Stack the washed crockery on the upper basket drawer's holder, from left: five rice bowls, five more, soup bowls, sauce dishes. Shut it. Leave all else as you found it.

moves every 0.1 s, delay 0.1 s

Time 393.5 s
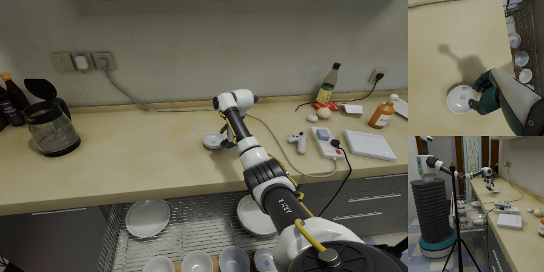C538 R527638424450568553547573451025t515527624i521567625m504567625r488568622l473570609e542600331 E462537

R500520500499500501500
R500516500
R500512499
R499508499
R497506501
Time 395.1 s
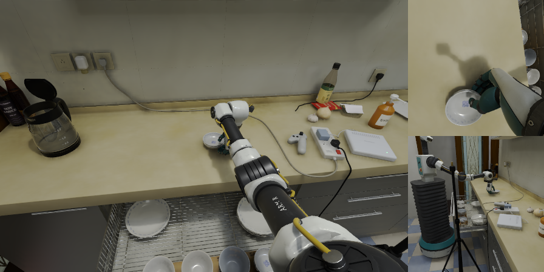C538 R526650427450568553547573451018t515530624i521563625m504564626r488564622l473565609e537599332 E462537

Rt500503500i500495500r500495500l500495500
Ri500494500r500494500l500495500
Rt500503500i500500499m500501500r500494500l500495500
Rt500503500r500494500l500495500
Rt500503500r500494500l500495500
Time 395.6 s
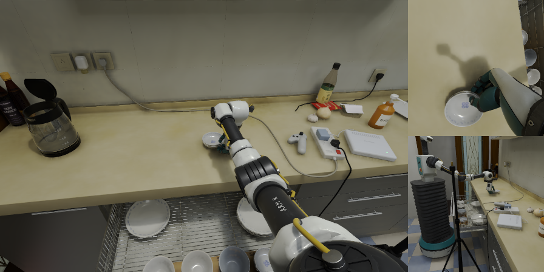C538 R526650427450568553547573451012t515534624i521559625m504564625r488555622l473558609e537599332 E462537

Rt500504500i500501500r500498499l500496500
Ri500502500r500500499
Rt500504500
Rt500504500
Rt500502500i500502500
R500498498t500506498i500498500m500499500r500505500l500508500
R500497498t502516493i500492498m500496499
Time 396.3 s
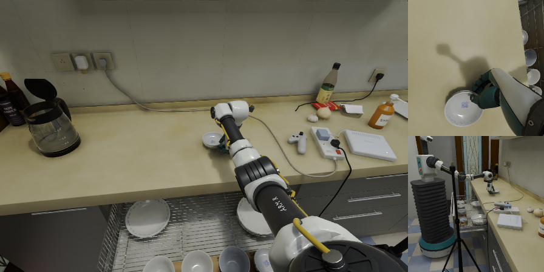C538 R526649427450568553547573451009t515539625i521562625m504564625r487554621l473553609e537599332 E462537

R500493498t503526487i500486495m501493497l500506500
R500488498t503525487i499486494m501493497r500500499
R500479498i499485494r500496499
R500475498t503522489m500493498r500497499
R500481498
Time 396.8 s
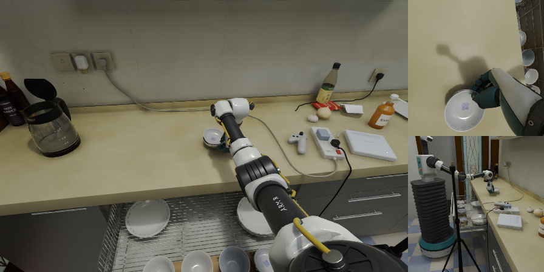C538 R526646427450568553548573451001t515545622i521561624m504563624r487557621l473561609e538598332 E462537

Rm500493497r501499500
R499497498i499485494r500499500l500499500
Ri499484494m500492496
Rr500499500
Rm500492497r501500500
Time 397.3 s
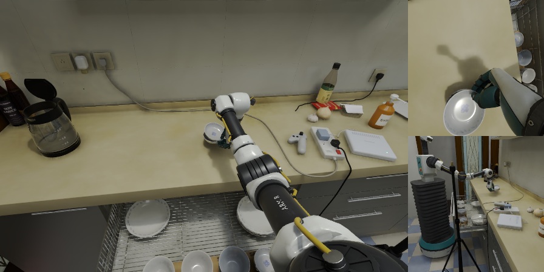C538 R526642427450568553548573451001t515546622i521561624m504562624r488556621l473560609e538598332 E462537

Rr500501500
hold
Rm501493497r500499500
hold
Rt504521490
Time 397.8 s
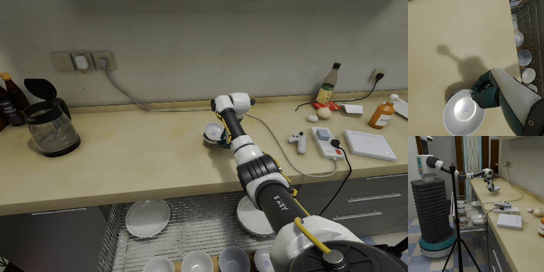C538 R526642427450568553548573451001t515546622i521561625m504562624r488556621l473560609e538598332 E462537

hold
Rm500492497
hold
Rt503521489
hold
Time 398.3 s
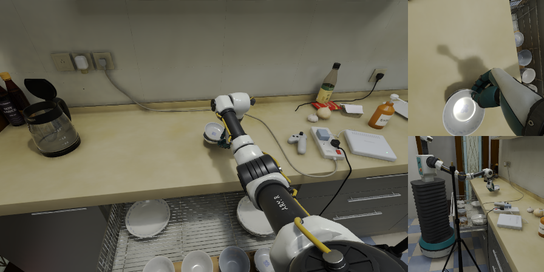C538 R526642427450568553548573451001t516545622i521561625m504562624r488555621l473560609e538598332 E462537

hold
hold
Ri499483494m501492497
Rt503521490
hold
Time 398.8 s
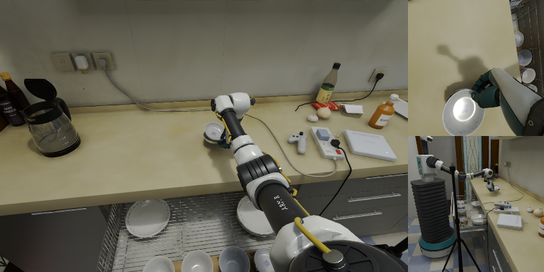C538 R526642427450568553548573451001t516546622i520561625m504562625r488555621l473560609e538598332 E462537

Rr500498499l500499500
Rt503522489
hold
Ri500483493
hold
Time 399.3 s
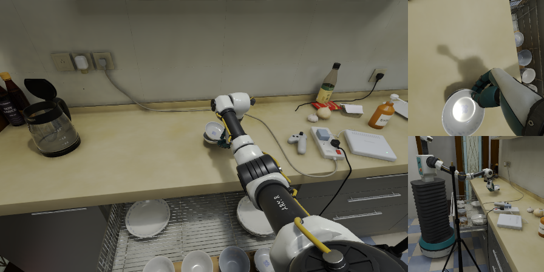C538 R526642427450568553548573451001t515545623i520560625m504561625r488554620l473559609e538598332 E462537

R497489495501495499500m500492497
R493480492502489497500
R492476489502485496500
R492479487503483495500
R492483486503481495500
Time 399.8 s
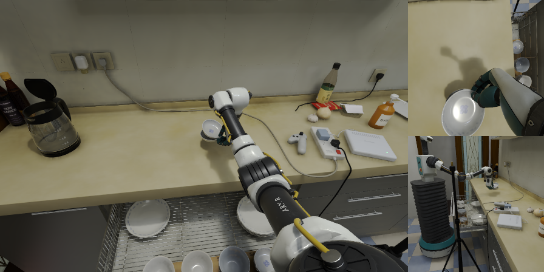C538 R523635424445570546558571461000t515545623i521560625m504561625r488553620l473559609e539599332 E462537

R493486484503481495500
R495488483503482495500
R496490482503481495500
R496493481503481495500
R496495480504481494500
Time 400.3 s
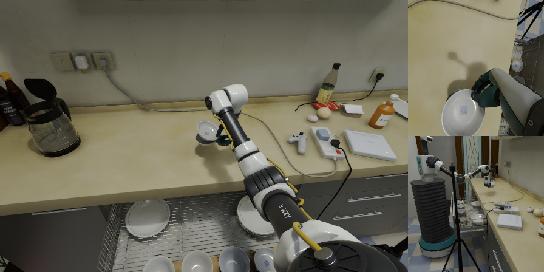C538 R520630415439573530574566488000t515545623i520560625m504561625r488553620l473559609e543604328 E462537

R497497480503482494500
R498499479503482495500
R499501478503481495500
R500504476502481494500t502520490r500498500
R500505476502481494500
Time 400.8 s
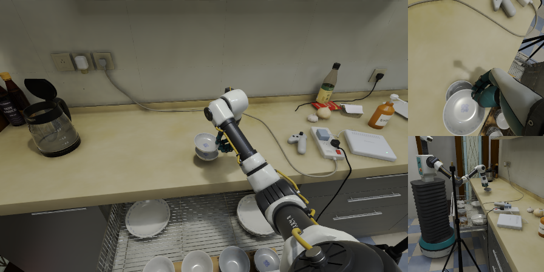C538 R519631403441580512580557520000t516546622i520558624m504558624r488554620l473559609e552611321 E462537

R500507475502482495500
R501508474502482495500
R501509473501481494500
R501511473501481495500
R501512472501481495500
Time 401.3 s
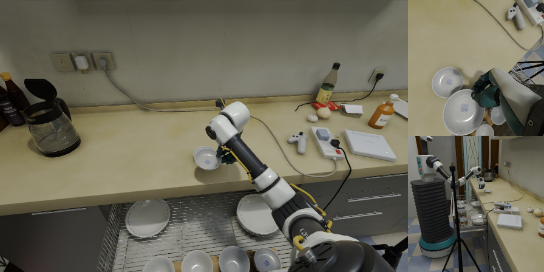C538 R519636391447585497575548546000t515546622i520558624m504558624r488553621l473559609e561614315 E462537

R502514471500481495500
R502515470500481495500
R503517470499481496500
R503519469498480496500
R504521467498480497500
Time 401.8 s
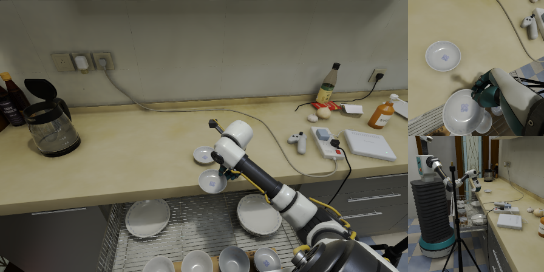C538 R521646373460589478556542571000t515546622i520558624m504558624r488553621l473559609e576615304 E462537

R505522466498481498500
R507525465497481498500
R509527465496481498500
R512531463496481499500
R515533464496482500500
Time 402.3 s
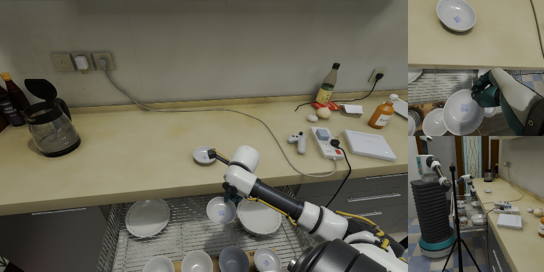C538 R526659357472589464533544583000t515546622i520558624m504558624r488553621l473559609e588611297 E462537

R520536467496484501500t501520490m500496498r500498499l500499500
R525537472497486501500
R531538478498488500500
R536536486500490500500
R541534495502493499500
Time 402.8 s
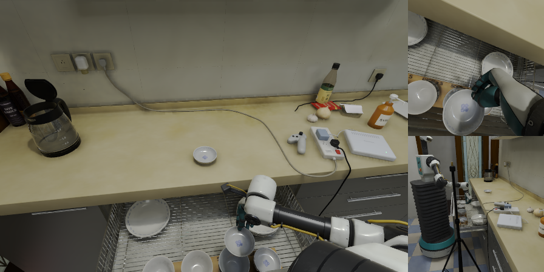C538 R539678342483587453510549587000t515546622i520558624m503558623r488553620l473558609e601601289 E462537

R543530502504495498500
R545527507506496497500
R545524510507497497500m501497499
R538519512506498496500
R529516512505499496500
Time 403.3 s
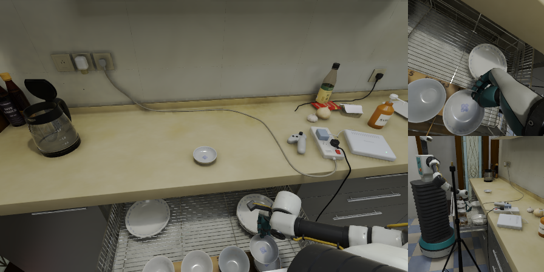C538 R564695345491591460504540592000t515546622i520558624m504558624r488553620l473558609e605596285 E462537

R518510508504499497500
R508504504
R502500501501500499500
hold
Rt501519491r501498498
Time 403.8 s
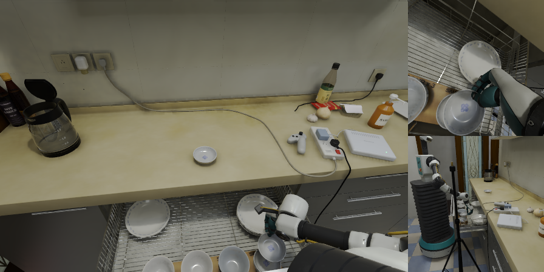C538 R570698348494593464505536593000t515546622i520558624m504558624r488553620l473558609e604599283 E462537

hold
Rr501497498
hold
hold
R498498501
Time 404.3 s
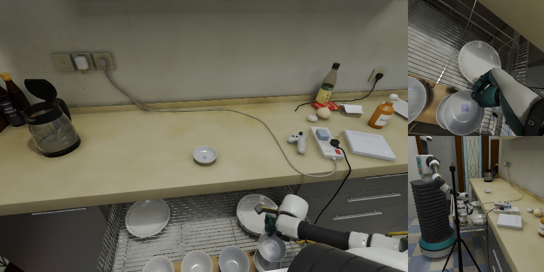C538 R570698348494593464505536593000t515546623i520558624m504558624r488552619l473558609e604599283 E462537

hold
hold
R499499500
hold
R499501499499500501500
R498509496497500503500
